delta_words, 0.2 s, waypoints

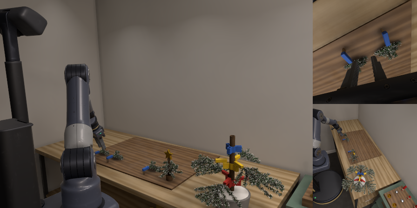R -327 496 1445, 24 93 30, -67 -7 74, 30. Base. Camera 590, -1 18 98, 100 4 0

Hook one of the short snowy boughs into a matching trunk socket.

R left 36 down 7 away 27 tipnear 1 ccw 6 tipright 4 B500500500
